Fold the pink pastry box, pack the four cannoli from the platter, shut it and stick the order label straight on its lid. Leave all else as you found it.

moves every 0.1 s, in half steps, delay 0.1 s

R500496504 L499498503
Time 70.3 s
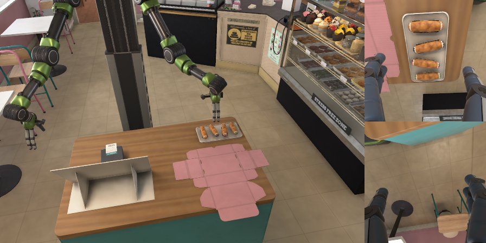C537 R290733531500600500502500400126t500425646i512574647m488574647e311640589 L536733575500600500498500600126t500575645i512426647m488426647e480658621

R500496504 Lt500502499i500498499m500498499
Lt500510495i500490495m500490495
Lt500520488i500480489m500480489
Lt500524484i500476485m500476485
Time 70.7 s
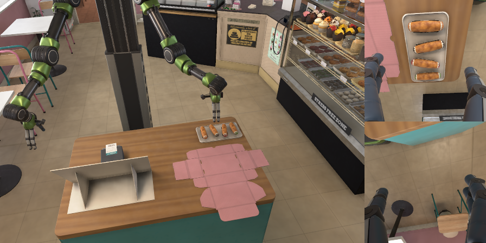C537 R290733530500600500502500400126t500425646i512574647m488574647e310640588 L536733575500600500498500600126t500581643i512421644m488421644e480658621

Lt500518486i500481486m500481486
hold
Lt500504496
hold
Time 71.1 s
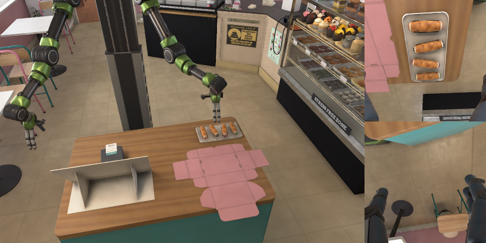C537 R290733530500600500502500400126t500425646i512574647m488574647e310640588 L536733575500600500498500600126t500601628i512400630m488400630e480658621

Rt500501500i500499500m500499500 Lt500499501i500501501m500501501
R501498502492498497500t500509500i500491500m500491500 L488492498494508496500t500489507i500510506m500510506
R502496499483496494500t500512500i500488500m500488500 L473484491488520492500t500487509i500513508m500513508
R501496497473494491500t500511500i500489500m500489500 L459476488482532486500t500488509i500512508m500512508
R503486501463492489500t500510499i500490499m500490499 L439460487478542483500t500488508i500511507m500511507
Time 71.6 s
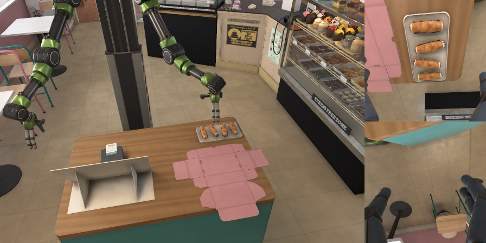C537 R290733530501600498503498400120t500431646i512568647m488568647e311645592 L536733575501600499500501600126t500597631i512405633m488405633e477661623

R504476505455490490500t500511500i500489500m500489500 L422444492475548480500t500497502i500503502m500503502
R513458516450490492500t500511500i500489500m500489500 L405428492475552480500t500498501i500501501m500501501
R520440529444490494500t500512500i500488500m500488500 L391418491475554480500t500496503i500505503m500505503
R527422541439490498500t500511500i500489500m500489500 L385414487477556479500t500496503i500505503m500505503
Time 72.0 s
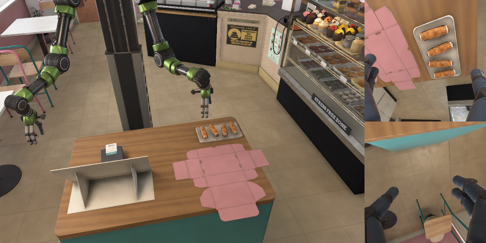C537 R291730529508596473507473404089t500446646i512552647m488552647e314661610 L523724572510598482529514594126t500586639i512415640m488415640e462671636

R532410548435492500500t500511500i500489500m500489500 L379412483477558481500t500495503i500505503m500505503
R537396545435498500500t500511500i500488500m500488500 L380412479481558484500t500491504i500506503m500506503
R542386541436504495500t500512500i500488500m500488500 L379412477484558487500t500499501i500500501m500500501
R545376538440504489500t500512500i500488500m500488500 L378412475486558486500t500496502i500503501m500503501
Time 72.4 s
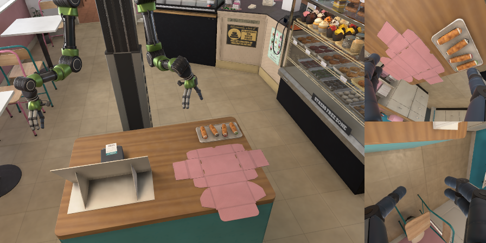C537 R295717535510583445511444418066t500458646i512541647m488541647e321674635 L506711569513594467557520579126t500581642i512419643m488419643e448677649

R548370535444502483500t500509500i500492500m500492500 L378412475489560487500t500502499i500500501m500500501
R548364535450496481500t500510497i500492498m500492498 L379412477490560487500i500501500m500501500
R548362535454490482500t500505500i500495500m500495500 L379412477490560487500
R548362535457484483500t500509498i500493499m500493499 L379414477492560484500
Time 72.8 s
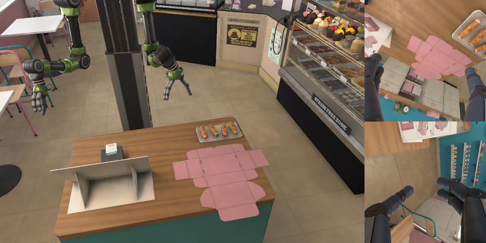C537 R304692541514555418504417445038t500473645i512527647m488527647e327678652 L482693564506589456585519549126t500579643i512421644m488421644e443678655

R548362535457480485500t500499501i500501501m500501501 L380412474492562484500i500499500m500499500
R548362535456476487500t500499500i500500501m500500501 L380412474491562482500
R548364535455476490500t500497501i500501500m500501500 L381412476490562480500
R537396528465480492500 L379412477490560480500
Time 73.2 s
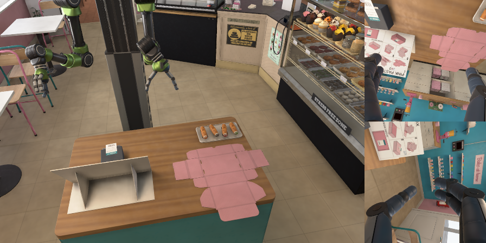C537 R313668547527531409501405468031t500476645i512524647m488524647e330678659 L461678559498587451598510515126t500580643i512421644m488421644e442678654

R522440517 L379412477489560478500
L381410476489558478500
L381412476487556477500
L409432482489542483500
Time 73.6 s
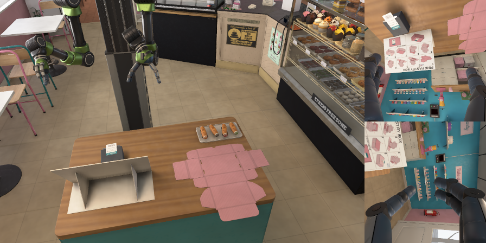C537 R318655551536517408500402482032t500475645i512524646m488524646e330678661 L442665555492585448599499483126t500580643i512421644m488421644e438677648

L448462493
L483486500
R501498504
hold
